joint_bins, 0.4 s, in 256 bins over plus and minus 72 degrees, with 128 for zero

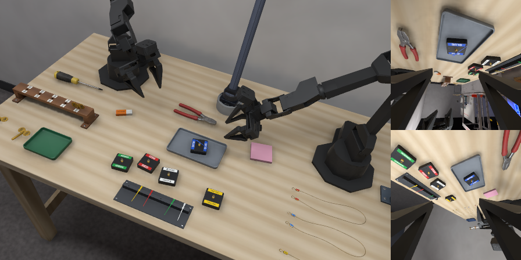R joints 40 -18 121 30 47 -47, 288 -180 210, 16 62 -77, -96 29 3, 66. L joints 65 -5 130 24 9 -27, 230 74 125, 26 -69 -67, 94 35 0, 66. Camera 932 249 849, -64 -26 -72, -46 88 9

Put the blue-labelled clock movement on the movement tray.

128 128 128 128 128 128 255 128 128 128 122 128 134 255
